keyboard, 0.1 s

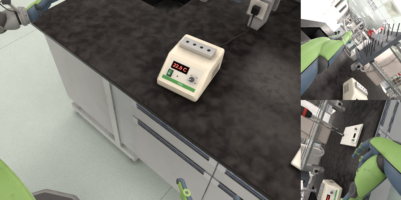R 123 571 198, 6 18 98, 91 40 -13, 83, tips 15 -27 141, 15 110 144, 6 34 81. L -278 562 836, 98 10 -18, -19 9 -98, 31, tips 63 -122 85, 27 -163 112, 4 -174 119. Camera 885, 0 79 62, 100 0 0

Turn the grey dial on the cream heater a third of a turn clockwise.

R> d2 w11 k1 q2 l1 x16 thumb 0 4 1 index 0 -4 0 L> d4 f4 i1 e1 j1 x1
